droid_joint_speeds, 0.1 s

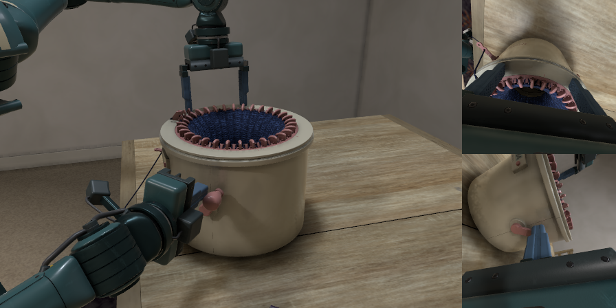R joints 46 -13 -73 72 -82 29 -138, 326 348 156, -16 98 -14, 15 16 98, 0. L joints 61 125 -68 105 109 -81 -57, 199 593 213, 6 -5 -100, 62 79 0, 110. Torso joints 336. Camera 643 -69 448, -48 78 -40, 85 52 -2

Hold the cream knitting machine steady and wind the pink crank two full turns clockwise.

[0.05, -0.15, 0.05, -0.46, -0.01, -0.04, -0.11, 1.00, 0.00, 0.00, 0.00, 0.00, 0.00, 0.00, 0.00, 0.00, 0.000]
